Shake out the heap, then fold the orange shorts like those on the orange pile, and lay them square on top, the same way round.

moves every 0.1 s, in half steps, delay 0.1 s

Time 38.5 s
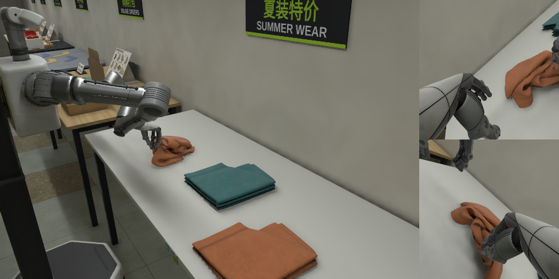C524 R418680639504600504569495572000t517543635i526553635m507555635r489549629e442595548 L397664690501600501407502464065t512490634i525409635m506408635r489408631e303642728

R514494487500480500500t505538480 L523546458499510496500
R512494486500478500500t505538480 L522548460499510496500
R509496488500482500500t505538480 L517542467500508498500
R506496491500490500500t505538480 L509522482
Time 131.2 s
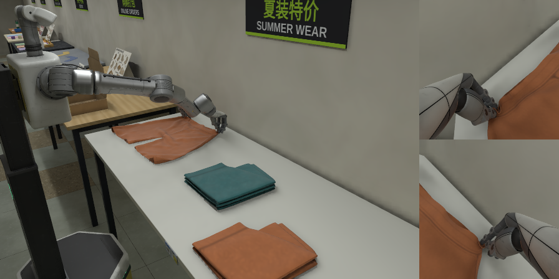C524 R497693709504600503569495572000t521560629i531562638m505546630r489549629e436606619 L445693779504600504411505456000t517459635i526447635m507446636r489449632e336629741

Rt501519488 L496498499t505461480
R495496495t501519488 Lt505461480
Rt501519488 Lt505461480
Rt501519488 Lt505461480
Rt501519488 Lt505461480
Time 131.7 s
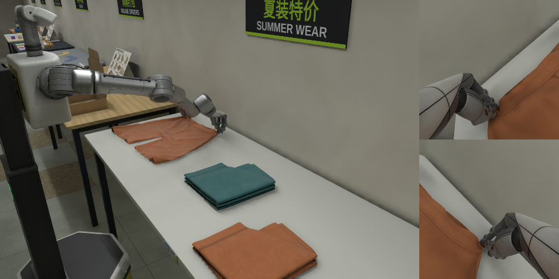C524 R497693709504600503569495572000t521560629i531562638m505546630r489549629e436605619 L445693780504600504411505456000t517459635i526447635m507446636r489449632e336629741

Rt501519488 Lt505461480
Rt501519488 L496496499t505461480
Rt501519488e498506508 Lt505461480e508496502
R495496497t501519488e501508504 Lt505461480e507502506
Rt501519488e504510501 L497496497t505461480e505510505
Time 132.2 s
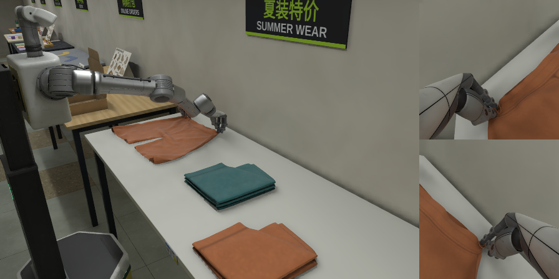C524 R497693709504600503569495572000t521560629i531562638m505546630r489549629e436605619 L445693780504600504411505456000t517459635i526447635m507446636r489449632e335629742

Rt501519488e504510501 Lt505461480e505516505
Rt501519488e504512499 Lt505461480e504520507
Rt501519488e504514499 Lt505461480e504522507
Rt501519488e504514499 Lt505461480e504522507
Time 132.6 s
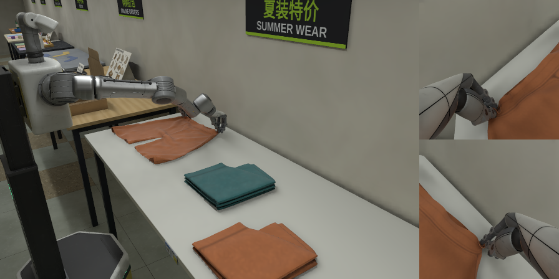C524 R497693709505600503569494572000t521560629i531562638m505546630r489549629e438607617 L445693780504600504411506456000t517459635i526447635m507446636r489449632e334632745

Rt501519488e504514501 Lt505461480e504522507
Rt501519488e501514502 Lt505461480e507520506
Rt501519488e501514502 Lt505461480e507518504
Rt501519488e501514504 Lt505461480e508516502
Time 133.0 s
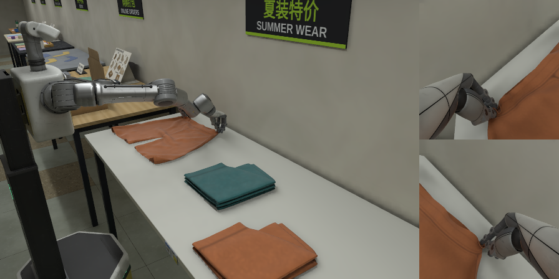C524 R497693709505600503569494572000t521560629i531562638m505546630r489549629e440609615 L445693780504600504411506456000t517459635i526447635m507446636r489449632e333637748

R497500497t501519488e499514506 Lt505461480e508514500
Rt501519488e498512508 L499500498t505461480e509510498
Rt501519488 Lt505461480
Rt501519488 Lt505461480
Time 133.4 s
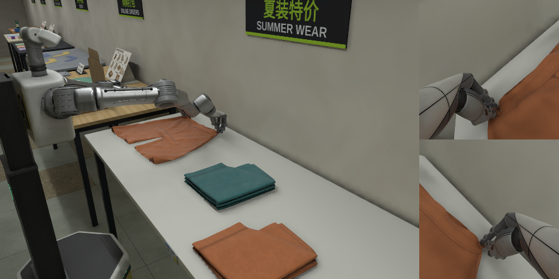C524 R497693709504600503569495572000t521560629i531562638m505546630r489549629e441610614 L445693780504600504411505456000t517459635i526447635m507446636r489449632e332640750

Rt501519488 Lt505461480
Rt501519488 L496498499t505461480
Rt501519488 Lt505461480
Rt501519488 Lt505461480
Rt501519488 Lt505461480
R498498493t501519488 L501498496t505461480 B500500501
R502498486t501519488 L504498491500502500500t505461480 B501500503
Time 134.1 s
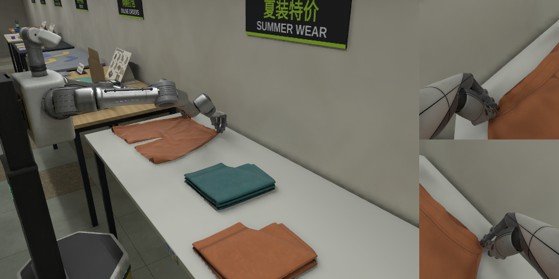C524 R497693709504600503569495572000t521560629i531562638m505546630r489549629e441610613 L445693780504600504411505455000t517459635i526447635m507446636r489449632e332640749

R506498477500502500500t501519488 L513498483t505461480 B501500507
R510500468500504500500t501519488 L520498476500504500500t505461480 B501500510
R512500460500506500500t501519488 L526498470500506500500t505461480 B501500513
R514496452500508500500t501519488 L530496464500506500500t505461480 B501500515
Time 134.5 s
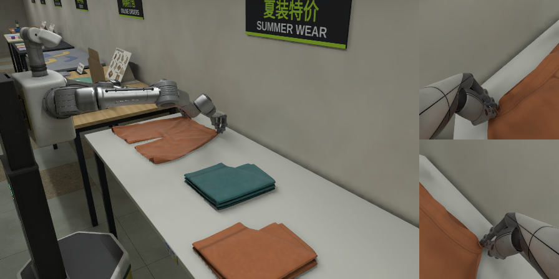C524 R497693709504600503569495572000t521560629i531562638m505546630r489549629e443610612 L445693780504600503410505456000t517459635i526447635m507446636r489449632e333640748

R518496447500508500500t501519488 L536498457500506500500t505461480 B501500518
R519498441500508500500t501519488 L538498456500508498500t505461480 B501500520
R521500435498508500500t501519488 L541496451500510498500t505461480 B502500522
R523498434498508500500t501519488e510494461 L544498449500508500500t505461480 B502500522
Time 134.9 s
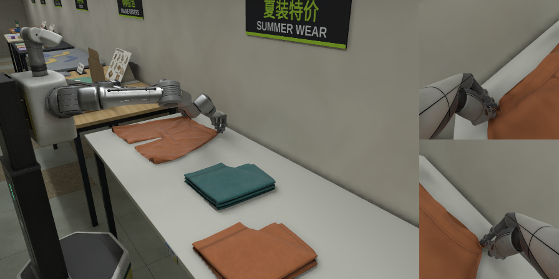C524 R497693709504600503569495572000t521560629i531562638m505546630r489549629e446609611 L445693779504600503410505456000t517459635i526447635m507446636r489449632e334639745

R523498434500508500500t501519488e510490461 L546498450502508500500t505461480 B502500523
R522498431500510500500t501519488 L544496449502510500500t505461480 B502500523
R521498433500510500500t501519488 L541496451500508500500t505461480 B502500523
R522498439500508500500t501519488 L541496453500508498500t505461480 B501501521
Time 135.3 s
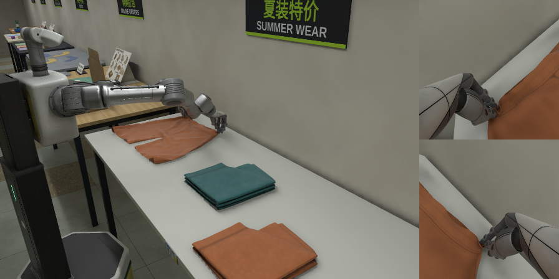C524 R497693709505600503569494572000t521560629i531562638m505546630r489549629e450607611 L445693780504600503410505456000t517459635i526447635m507446636r489449632e335638741

R519498443500508500500t501519488 L536498456500508498500t505461480 B501501520
R515498448500508500500t501519488 L531498460500508500500t505461480 B501500518
R513498456t501519488 L527498468500506500500t505461480 B501499516
R511498464498504501500t501519488 L524498471t505461480 B501500513
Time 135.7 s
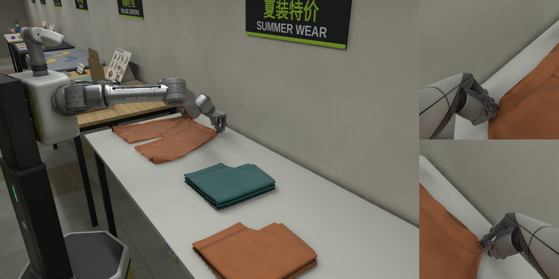C524 R496693709505600504569494572000t521560629i531562638m505546630r489549629e452607610 L445693780504600503410505456000t517459635i526447635m507446636r489449632e337636736

R509496471498504500500t501519488 L514496477502502499500t505461480 B501500510
R503498482500502500500t501519488 L504496484t505461480 B501500506
R500498492500502500500t501519488 L498498491500502500500t505461480
Rt501519488 Lt505461480
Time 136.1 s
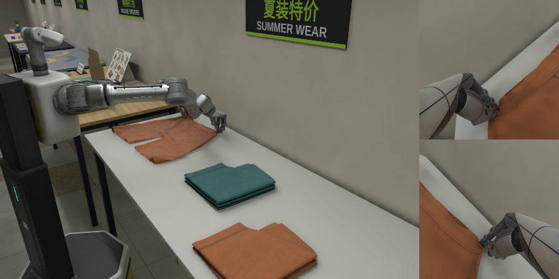C524 R496693709504600503568495573000t521560629i531562638m505546630r489549629e453607610 L445693780504600504411506455000t517459635i526447635m507446636r489449632e338635733

Rt501519488 Lt505461480
Rt501519488 L494494499t505461480
R496496499t501519488 Lt505461480
Rt501519488 Lt505461480
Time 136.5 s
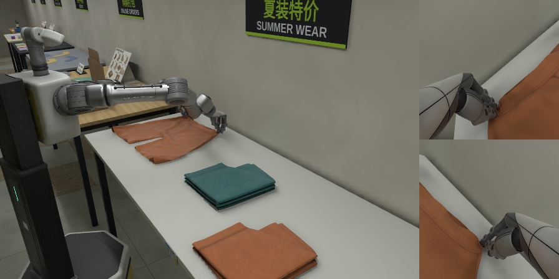C524 R497693709504600503569495572000t521560629i531562638m505546630r489549629e453607610 L445693780504600503411505455000t517459635i526447635m507446636r489449632e339634732

Rt501519488 Lt505461480
Rt501519488 Lt505461480
Rt501519488 Lt505461480
Rt501519488 Lt505461480
Rt501519488 Lt505461480
Rt501519488 Lt505463481i493520490m498512493r500499500
Rt501519488 L492500498t502479491i497506497m499500497r500491501
Rt501519488 L492502498t498506498i500484501m500485500r500480501
Rt501519488 L492502498t496522499i500476500m501473500r500472500
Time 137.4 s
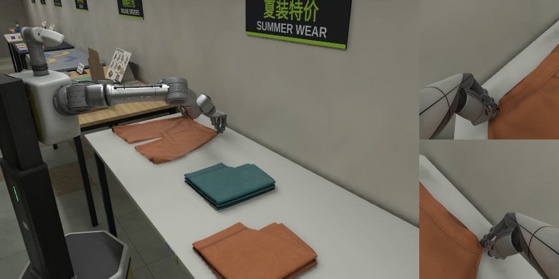C524 R497693709504600503569495572000t521560629i531562638m505546630r489549629e453606610 L445693780504600503411505455000t517459635i526446636m505445636r489446632e339634732

Rt501519488 L492502500t496527500i500474499m500476499
Rt501519488 Lt497518500i499483499m500486499r500488499
Rt501519488 Lt499505500i499493500m500495500
Rt501519488
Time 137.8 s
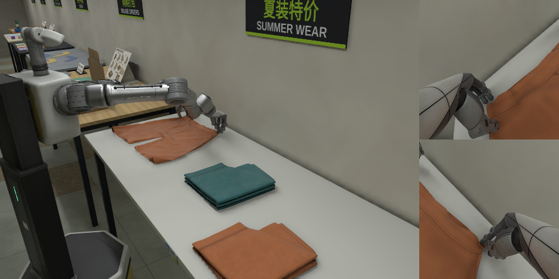C524 R497693709504600503569495572000t521560629i531562638m505546630r489549629e453606610 L445694781504600503411505455047t513482634i526418635m506418635r489418632e340634732

Rt501519488
Rt501519488
Rt501519488
Rt501519488
Rt501519488 L491484496500502500500
Rt501519488 L482450499500508500500
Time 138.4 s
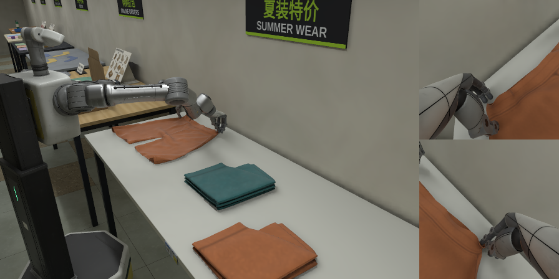C524 R497693709504600503569495572000t521560629i531562638m505546630r489549629e453606610 L445694781504600503411505456049t513482634i525417636m506417635r488417632e340634732

Rt501519488 L471418499500514500500
Rt501519488 L466410487498522500500
Rt501519488 L462418470498526501500
Rt501519488 L457426450497530505500
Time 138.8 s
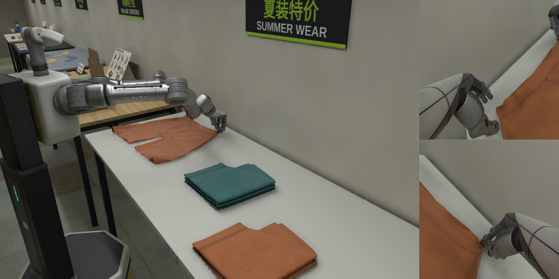C524 R497693709504600503569495572000t521560629i531562638m505546630r489549629e453606610 L440679779505600503406505467049t513482634i525417636m506417635r488417632e330632742

Rt501519488 L453430434497532505500e454478542
Rt501519488 L449440423497532505500e456482536
Rt501519488 L450454419497530505500e463492526
Rt501519488 L457474419497528505500e473498516
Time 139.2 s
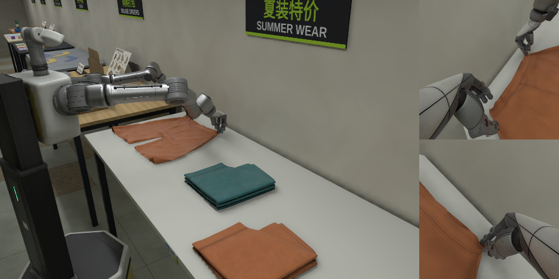C524 R497693709504600503569495572000t521560629i531562638m505546630r489549629e453606610 L430665763502600502400502490049t513482634i525417636m506417635r489417632e316629753

Rt501519488 L464488421497526505500
Rt501519488 L471496418497524505500
Rt501519488 L474498415497522503500
Rt501519488 L480500410497522503500
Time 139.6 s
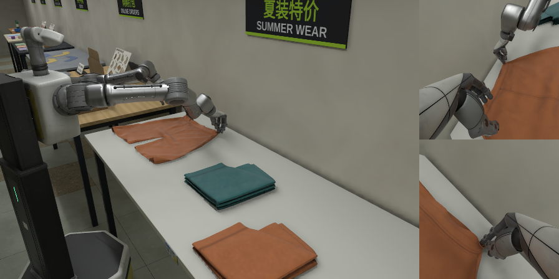C524 R497693709504600503569495572000t521560629i531562638m505546630r489549629e453606610 L424663748500600501400500506049t513482634i525417636m506417635r489417632e313630755

Rt501519488 L482500407499522504500
Rt501519488 L486500401500520502500
Rt501519488 L488500400500520502500
Rt501519488 L491500399499520504500
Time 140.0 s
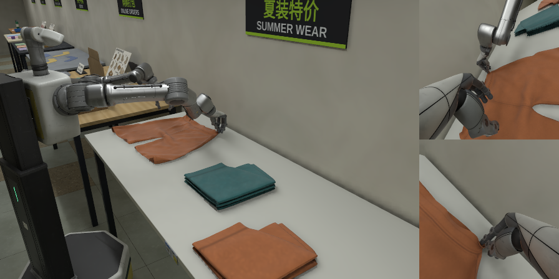C524 R497693709504600503569495572000t521560629i531562638m505546630r489549629e453606610 L421663728499600502402499521049t513482634i525417636m506417635r489417632e313632754

Rt501519488 L493498397499520504500
Rt501519488 L495498398500520502500
Rt501519488 L495498398500522502500
Rt501519488 L496498396500522502500
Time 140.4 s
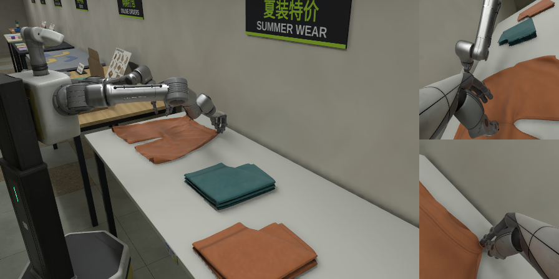C524 R497693709504600503569495572000t521560629i531562638m505546630r489549629e453606611 L420664706497600502406497535049t513482634i525417636m506417635r489417632e319633750

Rt501519488 L497496398500520502500
Rt501519488 L499498399500520502500
Rt501519488 L498500402500520502500
Rt501519488 L495500406500520500500e539496467
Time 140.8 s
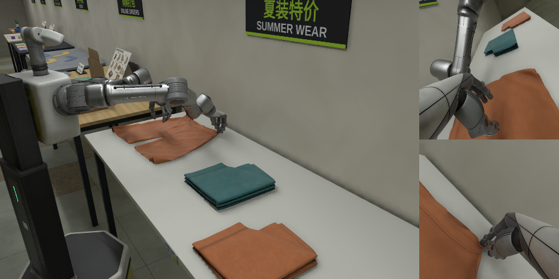C524 R497693709504600503569495572000t521560629i531562638m505546630r489549629e453606611 L420664684496600503413495549049t513482634i525417636m506417635r489417632e328634743

Rt501519488 L495502408498518500500
Rt501519488 L497510408498516500500
Rt501519488 L497522408500514500500
Rt501519488 L498532411500514500500
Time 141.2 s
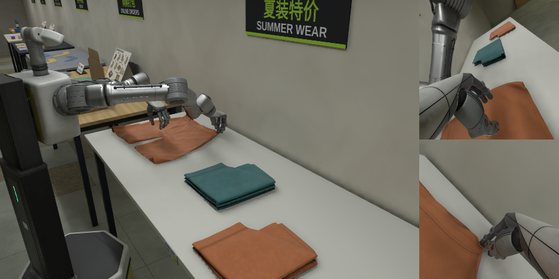C524 R497693709504600503569495572000t521560629i531562638m505546630r489549629e453607611 L420666662496600504421494561049t513482634i525417636m506417635r489417632e338634733

Rt501519488 L500538411498514500500
Rt501519488 L500542411498512500500
Rt501519488 L499538423500512500500
Rt501519488 L497522456
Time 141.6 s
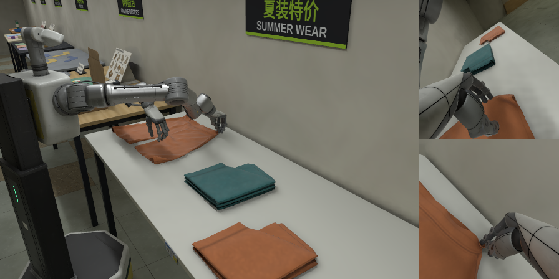C524 R497693709504600503569495572000t521560629i531562638m505546630r489549629e453607611 L421674646495600504426494567049t513482634i525417636m506417635r489417632e343638725

Rt501519488 L497506487499502498500
Rt501519488
Rt501519488
Rt501519488
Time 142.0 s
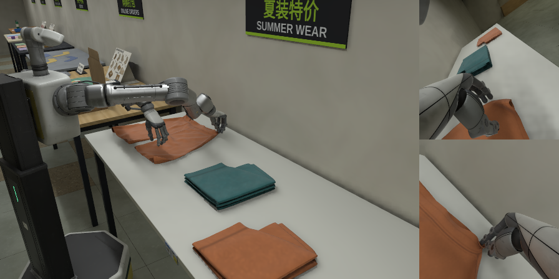C524 R497693709504600503569495572000t521560629i531562638m505546630r489549629e453607611 L421676643496600503428495569049t513482634i525417636m506417635r489417632e345640721

Rt501519488
Rt501519488 L498498500
Rt501519488 L498498501
Rt501519488
Rt501519488
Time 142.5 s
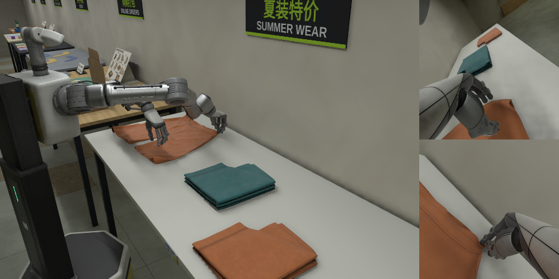C524 R497693709504600503569495572000t521560629i531562638m505546630r489549629e453607611 L421676643496600503428495569049t513482634i525417636m506417635r489417632e345640721

Rt501519488
Rt501519488 Lt500499500i500501500m500501500
Rt501519488 L502504486500506500500
Rt501519488 L506514468500516500500e517488482
Rt501519488 L506522460500520498500e523472483
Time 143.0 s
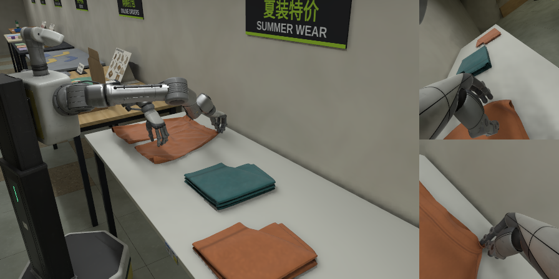C524 R497693709504600503569495572000t521560629i531562638m505546630r489549629e453607611 L422678639496600504432495573047t513481634i525418636m506417635r489417632e347639719

Rt501519488 L507524465499520498500e522466485
Rt501519488 L506526468499522498500e520466485
Rt501519488 L503528474498522500500e518468486
Rt501519488 L501532482498518500500e515470489
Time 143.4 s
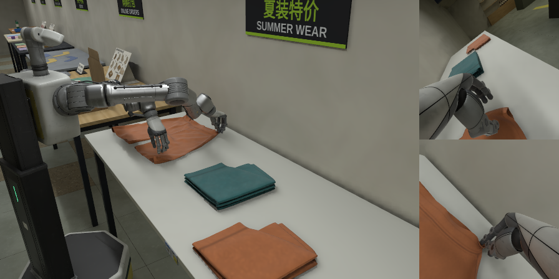C524 R497693709504600503569495572000t521560629i531562638m505546630r489549629e453607611 L423684633498600504444495583047t513481634i525418636m506418635r489417632e351632716

Rt501519488 L501534490499512498500e513476491
Rt501519488 L500536494499508498500e510480492
Rt501519488 L498538493498506500500e509484490
Rt501519488 L497542495500504500500e510488486
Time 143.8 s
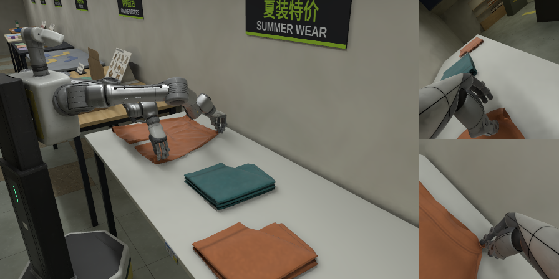C524 R497693709504600503569495572000t521560629i531562638m505546630r489549629e453607611 L424691631498600503450496586047t513481634i525418636m506418635r489417632e353627715

Rt501519488 L496540499e507498487
Rt501519488 L498528501e501506494
Rt501519488 L498510501
Rt501519488 L496504501500500500500
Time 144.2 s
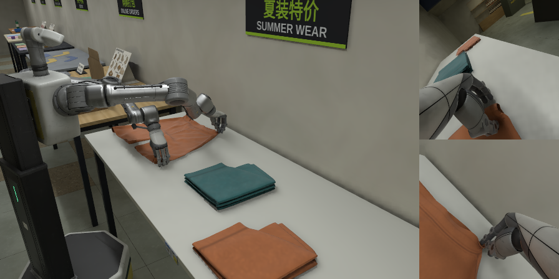C524 R497693709504600503569495572000t521560629i531562638m505546630r489549629e453607611 L424698630499600503451497587046t513481634i525419635m506418635r489417632e354626713

Rt501519488
Rt501519488 Li500501500r500501500
Rt501519488 Lt501496500i500504500m500504500r500505500
Rt501519488 L495502503i500505500m500505500r500506500
Rt501519488 L495502505t501496500m500505500r500506500
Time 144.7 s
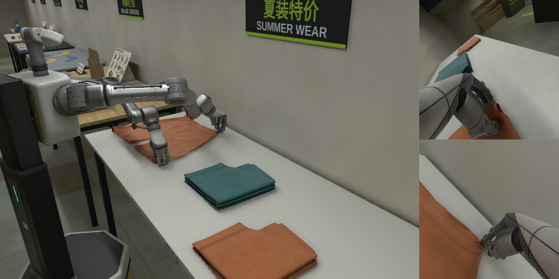C524 R497693709504600503569495572000t521560629i531562638m505546630r489549629e453607611 L424698630499600502451497587043t514479634i525419635m506420635r489420632e354626713

Rt501519488 Lt501496500i500505500m500505500r500506500
Rt501519488 L495502505i500505500m500505500r500506500
Rt501519488 L495502505t501496500i500505500m500505500r500506500
Rt501519488 L495502505i500506500m500505500r500506500
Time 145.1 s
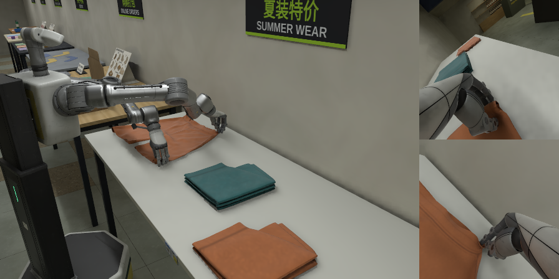C524 R497693709504600503569495572000t521560629i531562638m505546630r489549629e453607611 L424698631499600502451497587035t514475634i525423636m506426635r489427632e354626714

Rt501519488 L495502505t501496500i500506500m500505500r500506500
Rt501519488 L495502505t501496500i500506500m500505500r500506500
Rt501519488 L495502505t501496500i499506500m500505500r500506500
Rt501519488 Lt501496500i499507499m500505500r500506500
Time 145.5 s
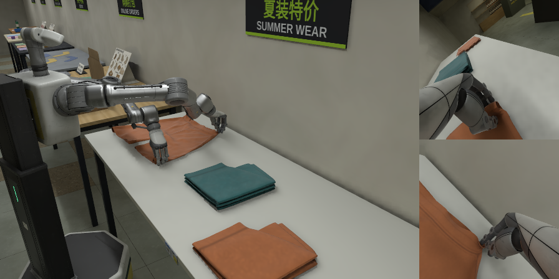C524 R497693709504600503569495572000t521560629i531562638m505546630r489549629e453607611 L424698632499600503451497587025t515472634i525429636m506432635r489435632e354626714

Rt501519488 L493502504t501496500i500507499m500505500r500506499
Rt501519488 Lt501495500i500506500m500505500r500506499
Rt501519488 L495500503t501495500i500504500m500505500r500506500
Rt501519488 L495500503t501495500i500505500m500505500r500505500
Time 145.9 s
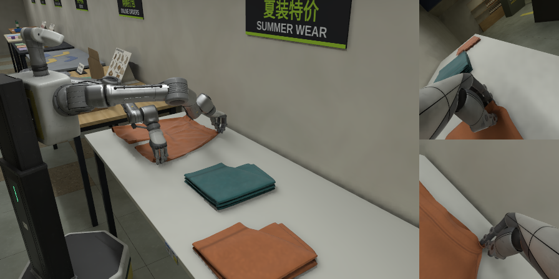C524 R497693709504600503569495572000t521560629i531562638m505546630r489549629e453607611 L423698632499600503451497587013t516467634i525437636m506439636r489443631e353626715

Rt501519488 Lt501495500i500505500m500506500r500505500
Rt501519488 L493500502t501494500i500505500m500506499
Rt501519488 Lt501494500i500506500m500506499
Rt501519488 Lt501493499i500506499m500505499
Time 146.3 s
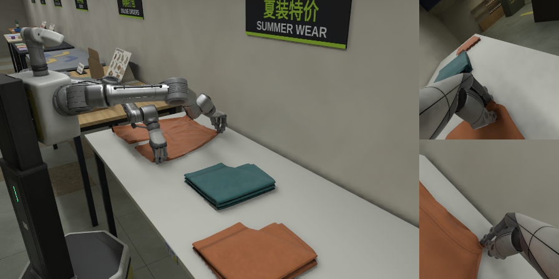C524 R497693709504600503569495572000t521560629i531562638m505546630r489549629e453607611 L423698633499600503451496587004t516463635i525443636m506445636r489448631e353626715

Rt501519488 L496502501t501495499m500502499
Rt501519488 L496502501t502480494i497510496m500506497
Rt501519488 Lt504466486i496515493m499511494
Rt501519488 Lt506458480i495520490m499513493
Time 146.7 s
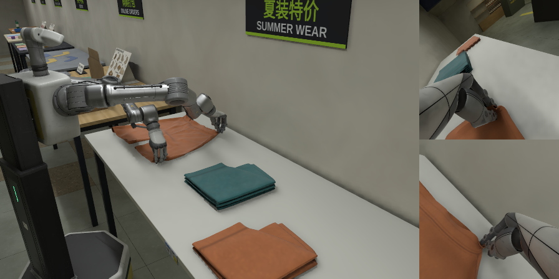C524 R497693709504600503569495572000t521560629i531562638m505546630r489549629e453607611 L423698633498600503451496587001t516463635i525447635m507445636r489448632e353626715

Rt501519488 Lt505459480i497520490
Rt501519488 Lt505459480i499521490
Rt501519488 Lt505460481m497512494
Rt501519488 Lt505460481
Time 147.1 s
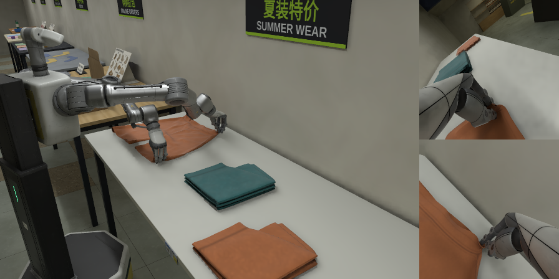C524 R497693709504600503569495572000t521560629i531562638m505546630r489549629e453607611 L423698633498600503451496587000t516462635i525447635m509446636r489448632e353626716

R496490499t501519488 L496494501t505460480e502494499
R496478501t501519488 L493474502t505459481e502470507
R495466503t501519488 L493454504t505459481e501462513
R492460506t501519488 L490444508498500500500t505459481e497464518
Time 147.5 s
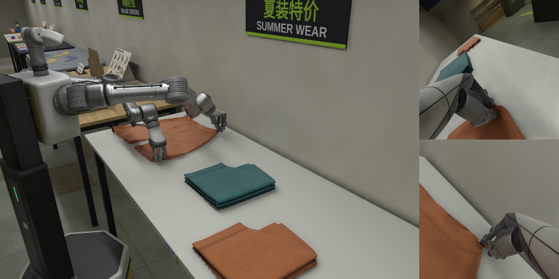C524 R497690709504600503569495572000t521560629i531562638m505546630r489549629e453604610 L422693634499600503451496587000t517461635i525447635m508446636r489448632e353621717

R490460508t501519488 L487446511t505459480m497514492
R489460512t501519488 L485448517499500498500t505459480
R488462514t501519488 L483448518497498497500t505459480
R485462517t501519488 L480448522496498499500t505459480i494522489
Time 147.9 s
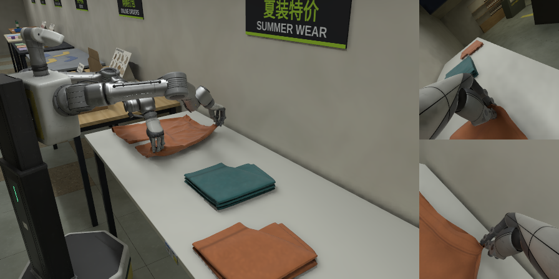C524 R495683711504600503569495572000t521560629i531562638m505546630r489549629e453601610 L420683636500600502451498587000t517461635i525446636m507446636r489449631e352616721

R482464520t501519488 L477450527496500499500t505460480
R480466522500502500500t501519488 L476452531496500499500t505460480
R480466524t501519488 L473454534494498499500t505460480
R479468526t501519488 L470456538495498497500t505460480
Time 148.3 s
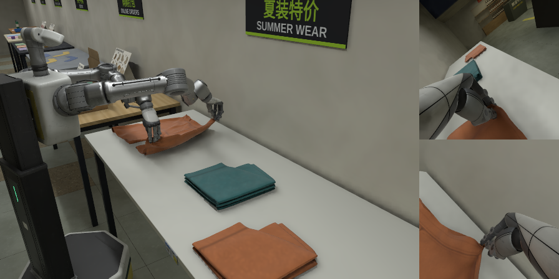C524 R492676716504600503570495572000t521560629i531562638m505546630r489549629e453597612 L416673642501600499450502586000t517461635i525447635m506446636r489449631e347611729

R476468529t501519488e493482529 L467458539495498497500t505460480
R474470530t501519488 L466460543494498499500t505460480
R474472530500502500500t501519488 L464462544494498499500t505460480
R473474534t501519488 L461464548493498496500t505460480
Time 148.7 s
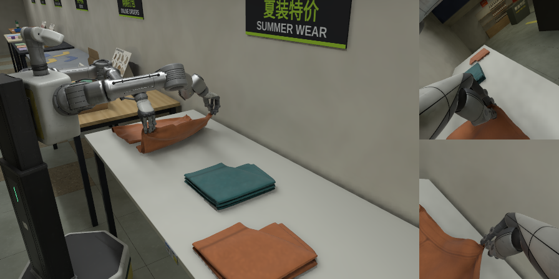C524 R487670722504600503570495572000t521560629i531562638m505546630r489549629e452593617 L410664651504600495448507585000t517461635i525447635m506446636r489449631e339608740

R472474536t501519488 L460468550493498496500t505460480
R470476538t501519488 L458470553493498496500t505460480e440486549
R470480538500502500500t501519488 L457472555493498496500t505460480e437488546
R469482540t501519489 L455474557492498498500t505460480
